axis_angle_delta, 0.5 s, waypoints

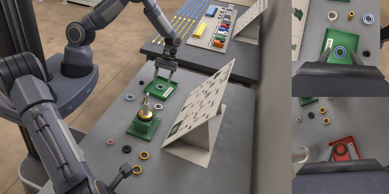R 586 -388 114, 12 48 -87, 97 -25 0, 46. L 467 298 45, 0 -50 -87, -100 0 0, 65. Base. Camera 715 -659 747, -25 73 -64, 92 38 8

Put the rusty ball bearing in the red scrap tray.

right position: 0.6 -2.9 -5.9; rotation: -0.26 -0.30 -0.92 0.6; gripper: 3.7
left position: 0.0 0.0 0.0; rotation: -0.21 -0.80 -0.56 0.1
base: 0.0 0.0 0.0
